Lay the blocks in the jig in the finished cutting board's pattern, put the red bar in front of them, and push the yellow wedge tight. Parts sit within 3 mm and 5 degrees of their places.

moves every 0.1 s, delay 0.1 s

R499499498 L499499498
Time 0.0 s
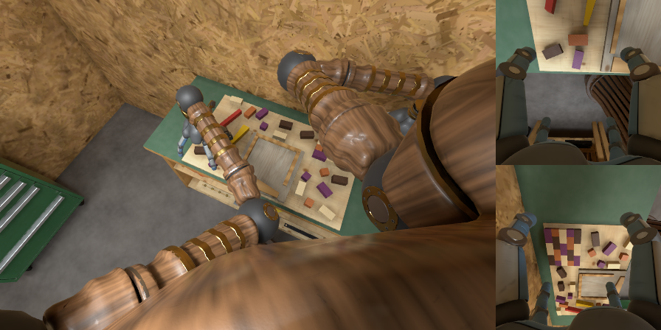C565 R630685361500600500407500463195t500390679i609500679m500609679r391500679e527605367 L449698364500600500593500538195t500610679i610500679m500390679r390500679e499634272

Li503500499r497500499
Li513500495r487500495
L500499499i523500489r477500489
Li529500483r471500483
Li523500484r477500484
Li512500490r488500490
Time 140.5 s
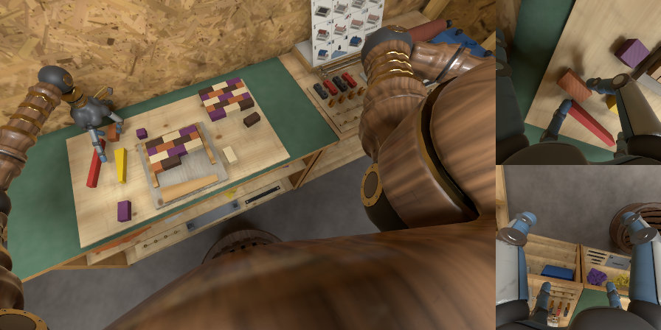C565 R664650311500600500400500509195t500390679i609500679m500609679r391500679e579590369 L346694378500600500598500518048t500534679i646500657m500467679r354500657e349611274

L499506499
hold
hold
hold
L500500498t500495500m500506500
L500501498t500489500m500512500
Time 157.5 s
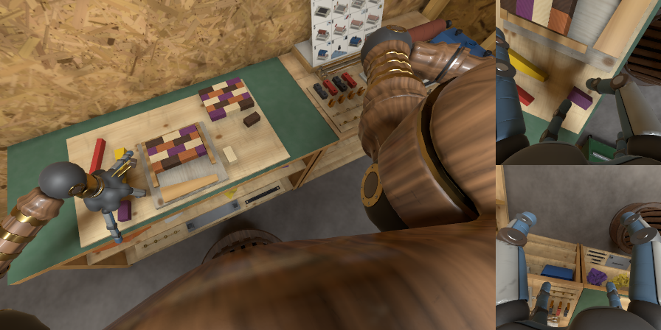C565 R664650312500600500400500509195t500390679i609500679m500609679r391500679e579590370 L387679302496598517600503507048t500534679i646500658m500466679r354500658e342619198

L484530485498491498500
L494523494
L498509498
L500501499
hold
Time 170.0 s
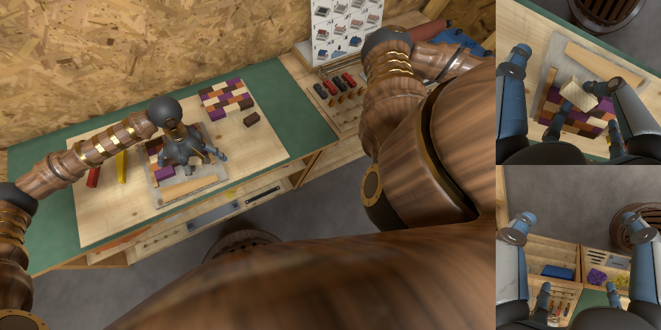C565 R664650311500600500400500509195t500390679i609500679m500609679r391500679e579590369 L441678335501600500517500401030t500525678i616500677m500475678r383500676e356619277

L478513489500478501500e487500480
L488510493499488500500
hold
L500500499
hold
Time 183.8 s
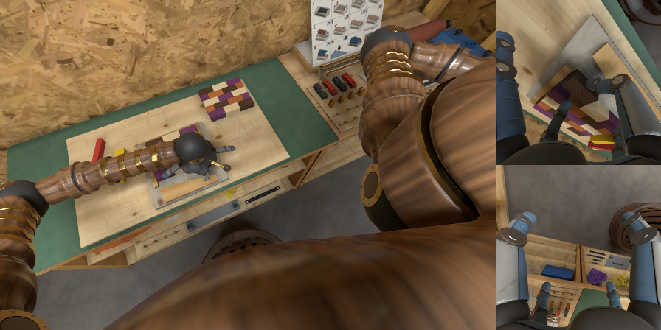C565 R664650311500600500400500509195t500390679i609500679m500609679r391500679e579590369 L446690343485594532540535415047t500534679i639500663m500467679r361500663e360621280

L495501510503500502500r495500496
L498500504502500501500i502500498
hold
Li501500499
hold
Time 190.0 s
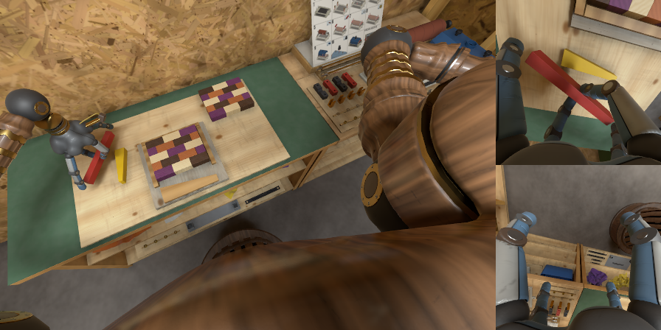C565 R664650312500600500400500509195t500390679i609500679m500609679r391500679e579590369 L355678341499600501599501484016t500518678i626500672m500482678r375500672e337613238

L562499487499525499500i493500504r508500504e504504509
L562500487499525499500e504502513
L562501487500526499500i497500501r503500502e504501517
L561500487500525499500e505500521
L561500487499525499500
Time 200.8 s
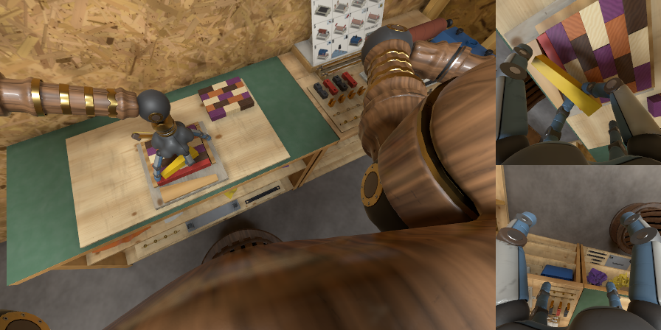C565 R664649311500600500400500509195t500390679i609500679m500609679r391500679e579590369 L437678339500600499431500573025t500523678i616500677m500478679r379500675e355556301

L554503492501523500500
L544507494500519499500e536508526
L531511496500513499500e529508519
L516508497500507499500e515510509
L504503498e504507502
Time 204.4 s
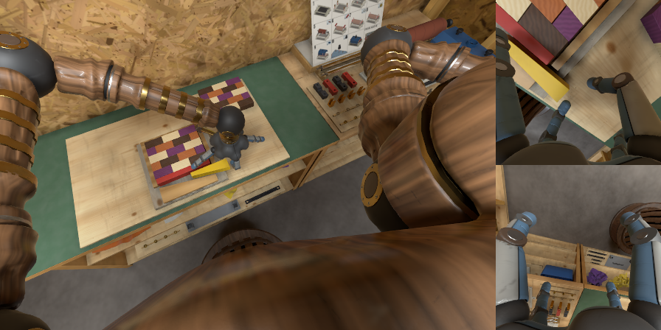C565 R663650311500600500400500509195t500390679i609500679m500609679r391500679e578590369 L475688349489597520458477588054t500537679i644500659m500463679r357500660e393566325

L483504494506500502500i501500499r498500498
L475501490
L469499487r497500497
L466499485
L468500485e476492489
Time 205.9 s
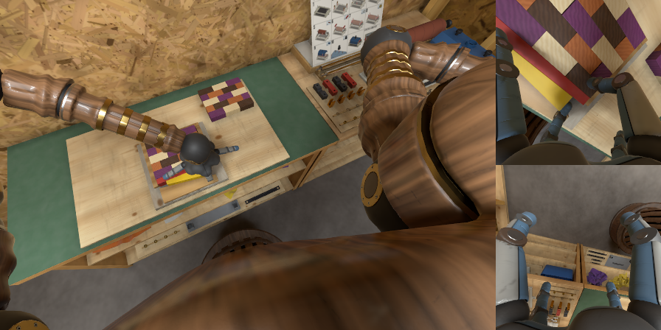C565 R664650311500600500400500509195t500390679i609500679m500609679r391500679e578590369 L449689340486594530459467585054t500537679i644500659m496463679r356500660e374563317

Lm508500499
Lm509500499
Lm509500500
L500500498m510501500
L507499502m510501500
L513495505m510500500
L511480504
L504463501m498500500e499470500
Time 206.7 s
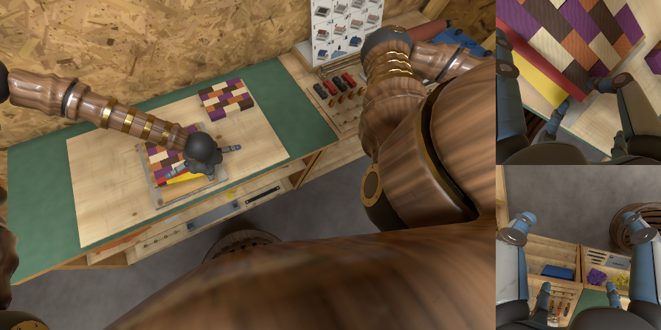C565 R664650311500600500400500509195t500390679i609500679m500609679r391500679e579590369 L452689341485594530459467585053t500537679i644500659m506464679r356500660e377563318

L499451500499500499500m494500500e494457495
L496445500497500498500m494500500e489454489
L490447502491500496500
L483454504484500493500
L479471507481500491500
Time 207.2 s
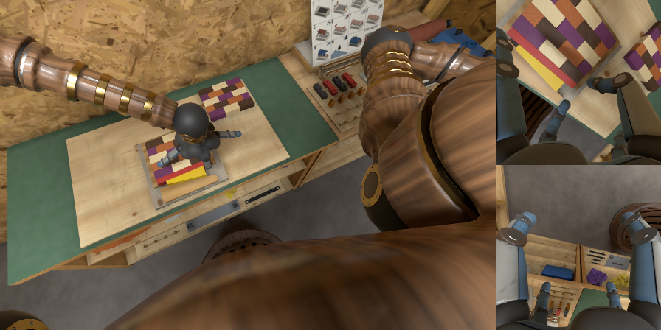C565 R664650311500600500400500509195t500390679i609500679m500609679r391500679e578590369 L451664342488596525459473587053t500537679i644500659m501464679r356500660e372542313

L480488507481500491500
L488498505488500494500
L496501501495500497500
hold
hold
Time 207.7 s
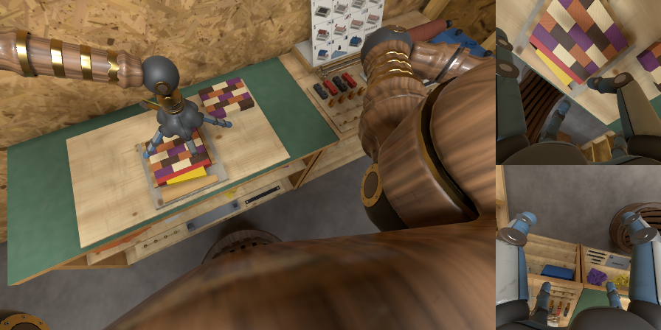C565 R664650311500600500400500509195t500390679i609500679m500609679r391500679e579590369 L445657344500600500458500591053t500537679i644500659m501464679r356500660e362538304

hold
hold
hold
hold
hold
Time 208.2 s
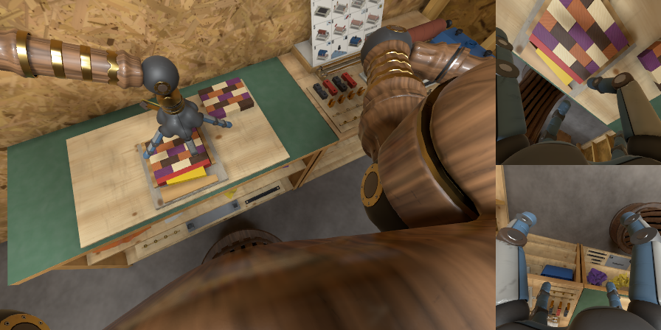C565 R664650311500600500400500509195t500390679i609500679m500609679r391500679e579590369 L445657344500600500457500590053t500537679i644500659m501464679r356500660e361538304

hold
hold
hold
hold
hold
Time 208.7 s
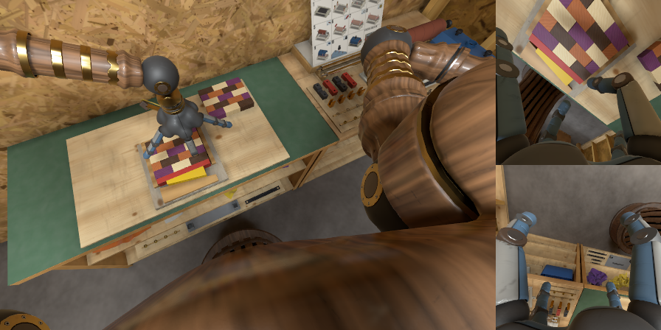C565 R664650311500600500400500509195t500390679i609500679m500609679r391500679e579590369 L445657344500600500457500590053t500537679i644500659m501464679r356500660e361538304

hold
hold
hold
hold
hold
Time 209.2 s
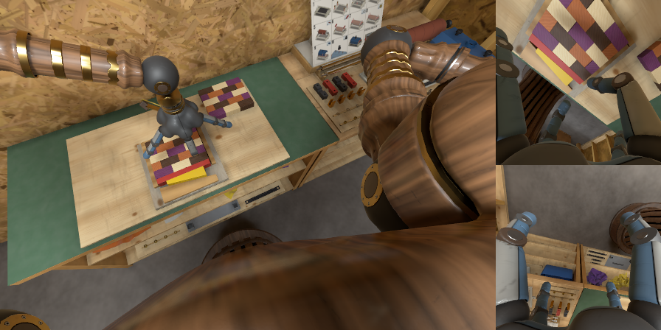C565 R664650311500600500400500509195t500390679i609500679m500609679r391500679e579590369 L445657344500600500457500590053t500537679i644500659m501464679r356500660e361538304

done
